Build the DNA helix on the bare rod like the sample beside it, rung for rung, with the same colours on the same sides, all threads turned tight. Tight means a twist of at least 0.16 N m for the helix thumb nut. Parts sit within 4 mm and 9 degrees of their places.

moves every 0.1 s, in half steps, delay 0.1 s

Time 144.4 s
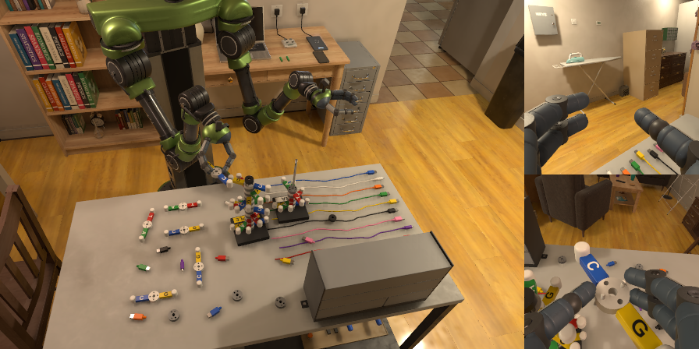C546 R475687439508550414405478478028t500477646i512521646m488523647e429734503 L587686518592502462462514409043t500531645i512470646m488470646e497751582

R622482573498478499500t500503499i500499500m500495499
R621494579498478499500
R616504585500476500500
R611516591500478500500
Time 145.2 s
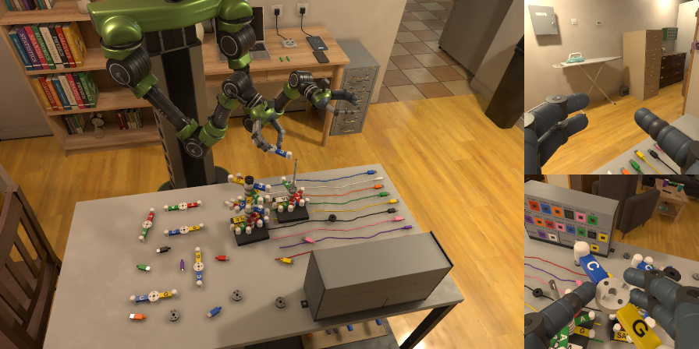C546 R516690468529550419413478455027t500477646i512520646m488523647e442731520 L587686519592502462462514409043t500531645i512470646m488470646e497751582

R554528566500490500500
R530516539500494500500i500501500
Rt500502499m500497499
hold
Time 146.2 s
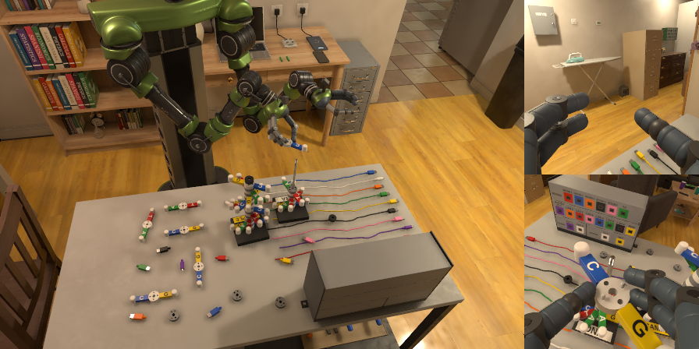C546 R526694479534550421416478450027t500477645i512519646m488523647e442732524 L587686518592502462462514409043t500531645i512470646m488470646e497751582

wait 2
Rt500502500i500501500
Rm500496499
hold
R503500488t500502499i500501500
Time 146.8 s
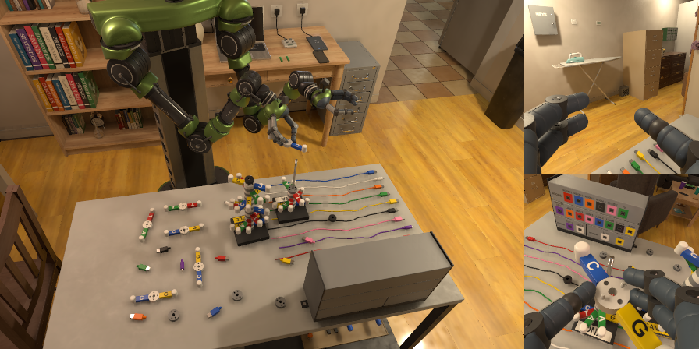C546 R526694479534550421416478450028t500477646i512519646m488523647e442732524 L587686518592502462462514409043t500531645i512470646m488470646e497751582

R515500460i500501500m500497499
R527502437499498497500
R533502424
R529502433499496497500t500504499i500499499m500495499
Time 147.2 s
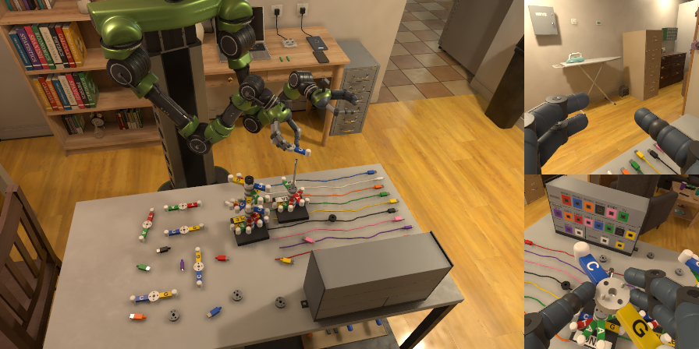C546 R530695470535550421416478450028t500477645i512520647m488523647e443730520 L587686518592502462462514409043t500531645i512470646m488470646e497751582

R519500450500496500500
R510500473
R502504489m500494499
R499508497
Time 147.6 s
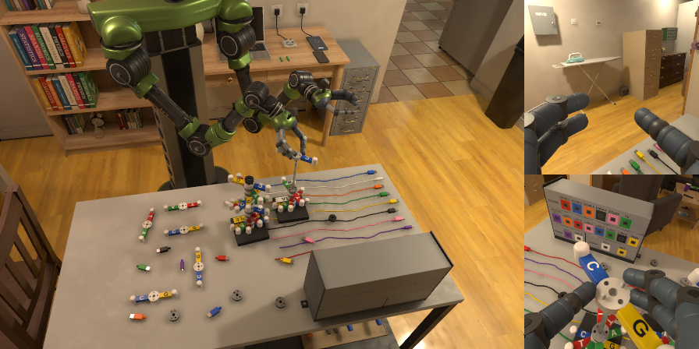C546 R533695463536550421417478448027t500477645i512519646m488523647e444728516 L587686518592502462462514409043t500531645i512470646m488470646e497751582

R497510501
R497510501
R497508501
R497506501
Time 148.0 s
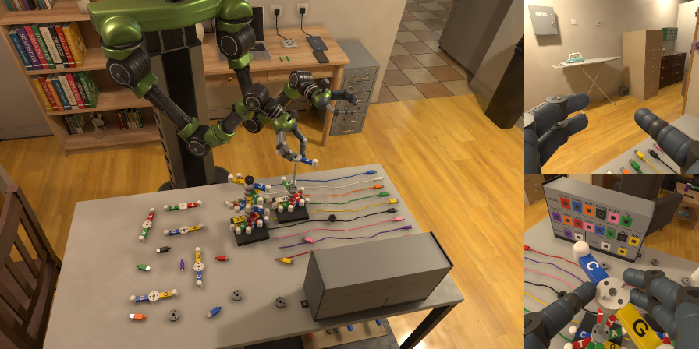C546 R533697463536550421417478448027t500477645i512519646m488523647e443729516 L587686518592502462462514409043t500531645i512470646m488470646e497751582

R497506501
hold
hold
hold
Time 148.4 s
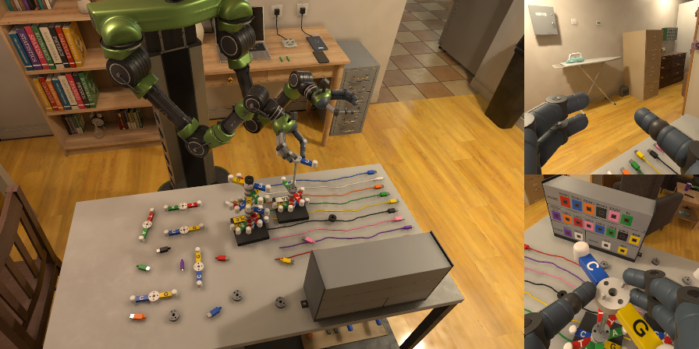C546 R533698463536550421417478448027t500477645i512519646m488523647e443730516 L587686518592502462462514409043t500531645i512470646m488470646e497751582

R496524502
R496550502
R497586501
R497604501
R496618500
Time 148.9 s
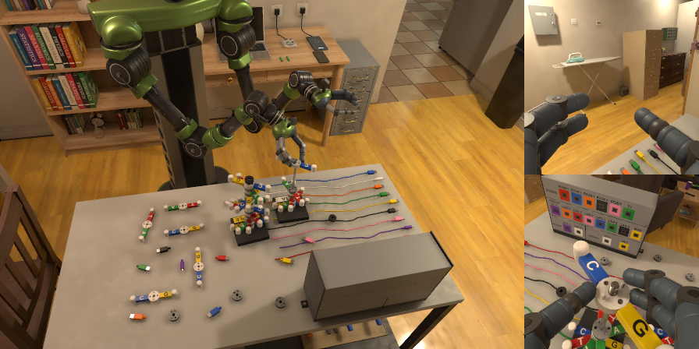C546 R533708463536550421417478448027t500477645i512519646m488523647e437735518 L587686519592502462462514409043t500531645i512470646m488470646e497751582

R496616500
R497598501
R497572501
R497546501
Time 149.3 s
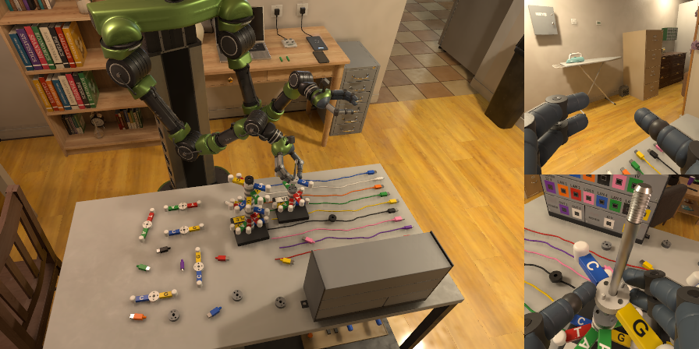C546 R533727463536550421417478448027t500477645i512519646m488523647e428741521 L587686518592502462462514409043t500531645i512470646m488470646e497751582

R496530502
R497522501
R497518501
R497512501
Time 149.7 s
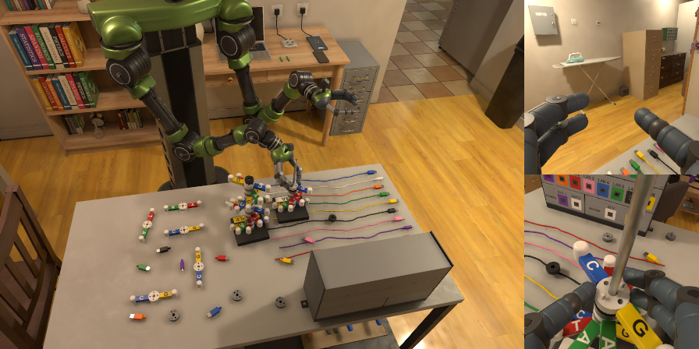C546 R533733463536550421417478448027t500477645i512519646m488523647e426742522 L587686518592502462462514409043t500531645i512470646m488470646e497751582

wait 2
Rt500502500m500496499
Rt500501500m500498500
Rt500499500i500501500m500501500
Rt500498500i500502500m500502500
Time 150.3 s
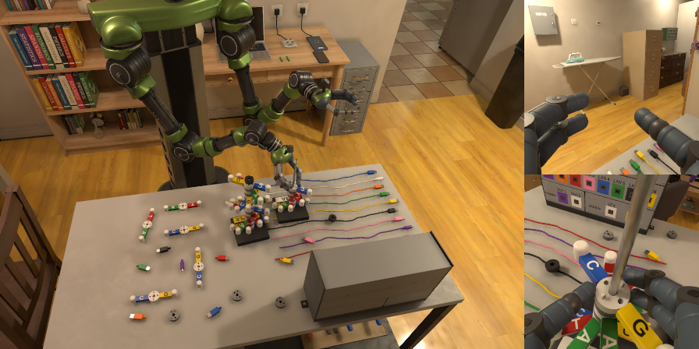C546 R533734463536550421417478448027t500477646i512519646m488523647e426743522 L587686519592502462462514409043t500531645i512470646m488470646e497751582

Rt500496500i500504500m500503500
Rt500495500i500505500m500504500
Ri500506501m500504500
Ri500505501m500503499
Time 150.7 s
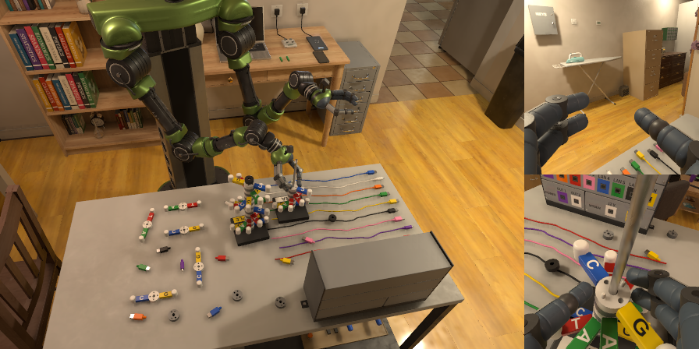C546 R533735463536550421417478448037t500472646i512524646m488527648e426743522 L587686518592502462462514409043t500531645i512470646m488470646e497751582

Ri500504501
Rt500499500
R497494501t500498500i500503500m500502500
R495476504m500501500
R493456512
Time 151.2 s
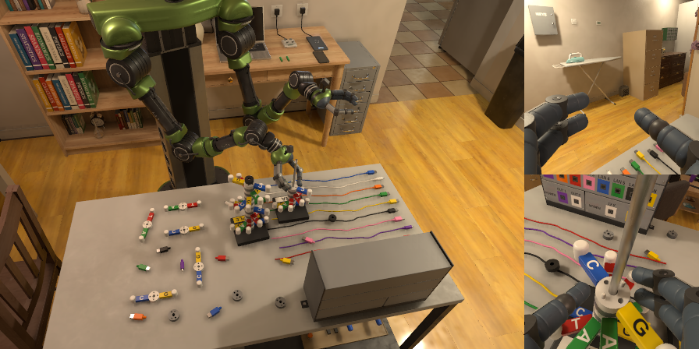C546 R533734463536550421417478448042t500470646i512528647m488529647e426742522 L587686518592502462462514409043t500531645i512470646m488470646e497751582

R480444537
R464446562
R434456577
R405470575
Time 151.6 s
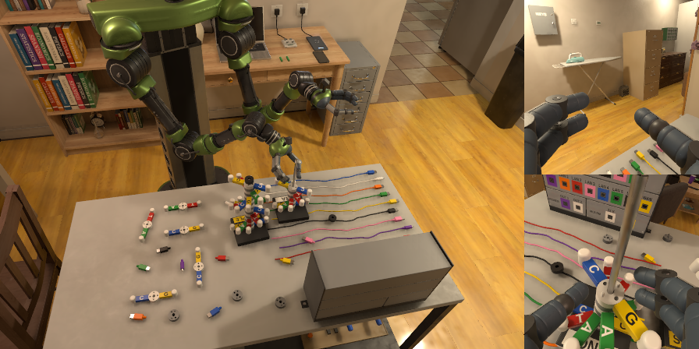C546 R530725470537550421417478448043t500469646i512530647m488530647e425743525 L587686518592502462462514409043t500531645i512470646m488470646e497751582

R376488549
R359504519
R350516488
R350522469
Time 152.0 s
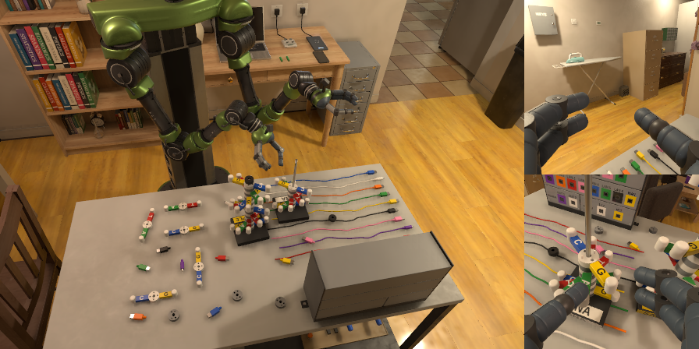C546 R509724478537550422417479448043t500469646i512530647m488530647e409750529 L587686519592502461462514409043t500531645i512470646m488470646e497751582

R354524451
R360524438
R366520425
R374518415
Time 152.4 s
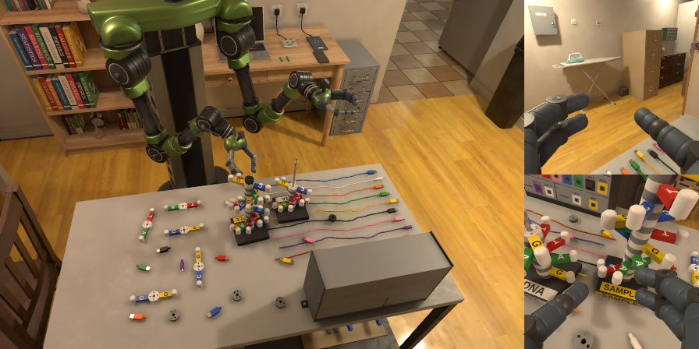C546 R484728469537550422418479448043t500469646i512530647m488530647e389754533 L587686518592502461462514409043t500531645i512470646m488470646e498751582

R383516405
R391514395
R400512384
R408512378
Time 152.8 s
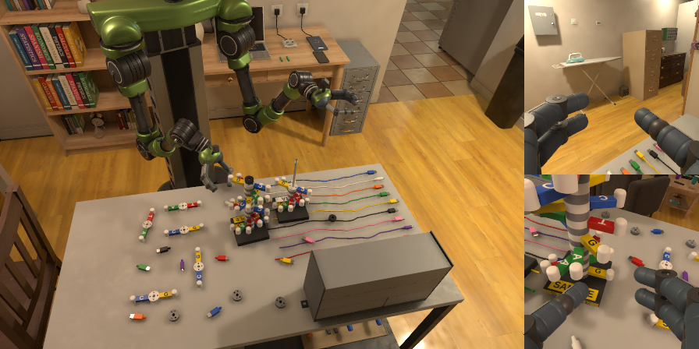C546 R464731452537550422418479448043t500469646i512530647m488530647e384754535 L587686518592502461462514409043t500531645i512470646m488470646e498751582

R417510372
R426512368
R434510363
R443512360
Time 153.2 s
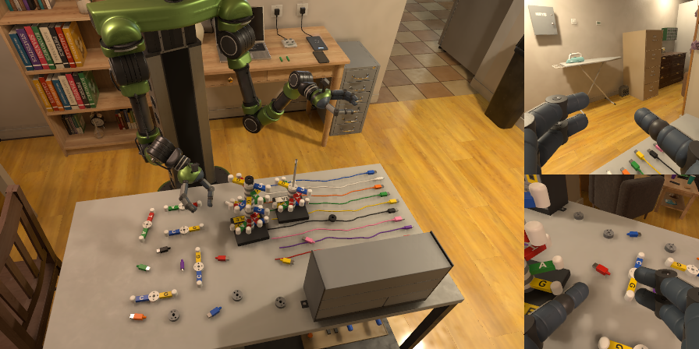C546 R450733429537550422418479448043t500469646i512530647m488530647e387753525 L587686518592502461462514409043t500531645i512470646m488470646e498751582

R451514358
R457516356
R464518356
R469522355
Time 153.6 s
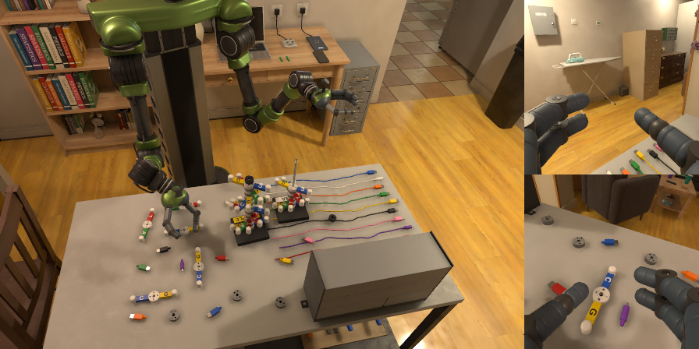C546 R442736404537550422418479448043t500469646i512530647m488530647e389749507 L587686518592502461462514409043t500531645i512470646m488470646e498751582

R477528354
R481534355
R486544358
R491552365
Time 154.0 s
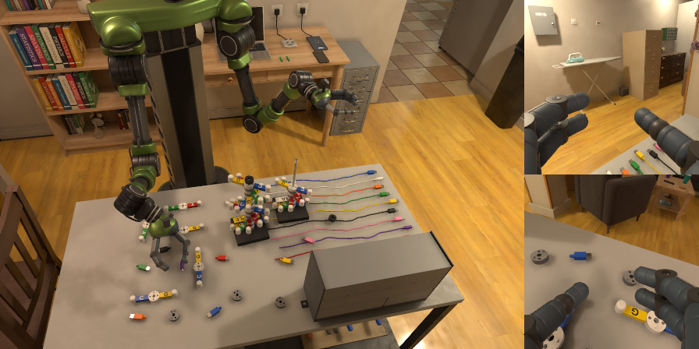C546 R438741378537550422417479448043t500469646i512530647m488530647e390741489 L587686518592502461462514409043t500531645i512470646m488470646e497751582

R496560392
R498560423
R501544461
hold
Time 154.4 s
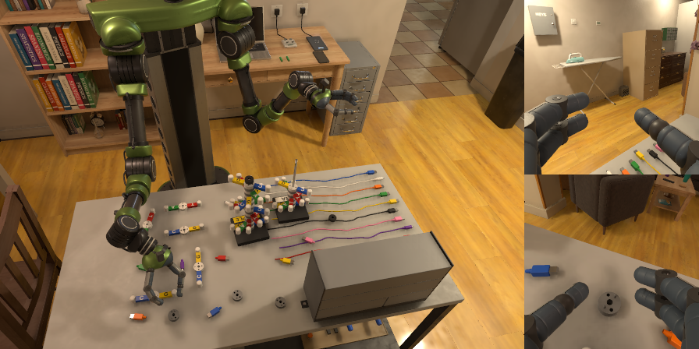C546 R437751359537550422417479448043t500469646i512530647m488530647e390734478 L587686518592502461462514409043t500531645i512470646m488470646e497751582

hold
R501498503
hold
hold
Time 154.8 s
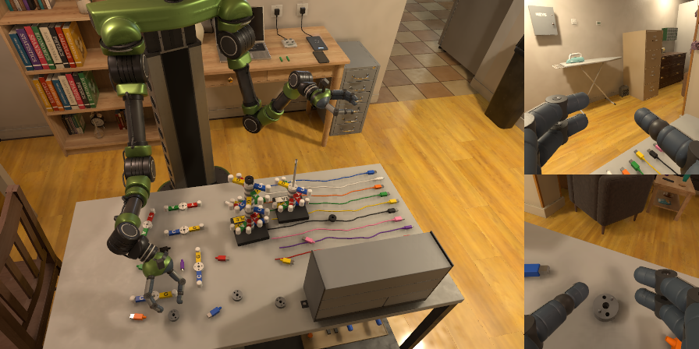C546 R437753358536550421417478448043t500469646i512530647m488530647e390734478 L587686518592502462462514409043t500531645i512470646m488470646e497751582

R499498502500498500500
R491496504500508500500
R471494508500524500500
R452492513500544500500
R438492516500558500500
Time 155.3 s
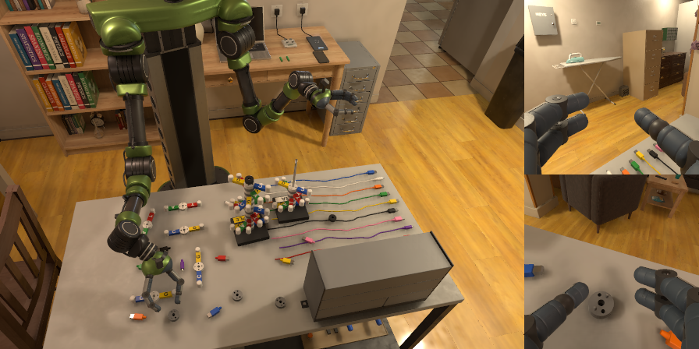C546 R433753359527550418412478458043t500469646i512530647m488530647e390736482 L587686518592502462462514409043t500531645i512470646m488470646e497751582

R437490515500568500500
R437490515498572499500
R441490513497574501500
R443492512497574501500
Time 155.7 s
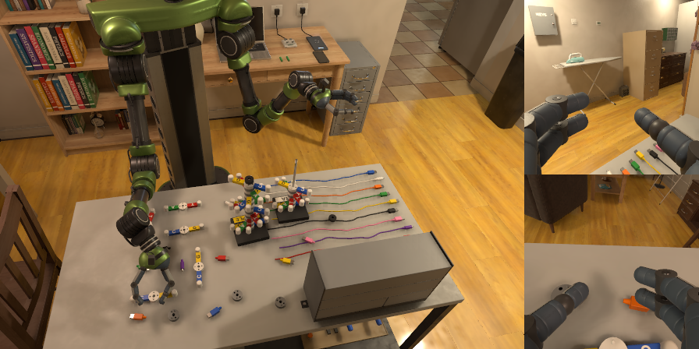C546 R421751361491550414402479497043t500469646i512530647m488530647e392742491 L587686518592502462462514409043t500531645i512470646m488470646e497751582

R444490510499574502500
R444490510500574500500
R445490509500574500500
R445492509500574500500
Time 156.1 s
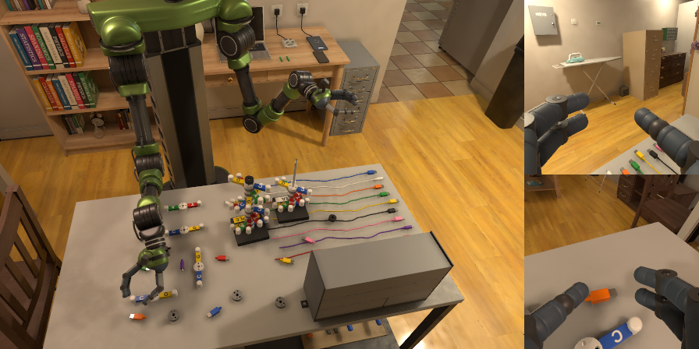C546 R410750363455550426411478539043t500469646i512530647m488530647e396742491 L587686518592502462462514409043t500531645i512470646m488470646e497751582

R444492508500574500500
R441492508500576500500
R436490508500576500500
R432488508499574502500
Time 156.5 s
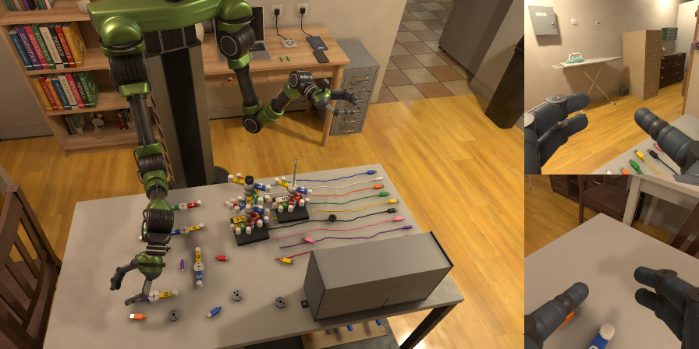C546 R399749365428551453436478574043t500469646i512530647m488530647e401736484 L587686518592502462462514409043t500531645i512470646m488470646e497751582

R434488509499568502500
R435490510499558502500
R453492508498542499500
R471494506
